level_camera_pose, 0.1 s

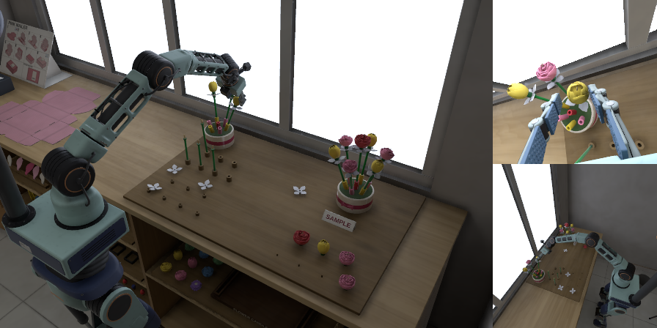R -73 903 1659, 6 78 63, 82 32 -47, 51. Base. Camera 1152, -2 60 80, 100 3 0
R482726665506578563582532453051 B500500500

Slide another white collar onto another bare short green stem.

R480721661506579561582531452051
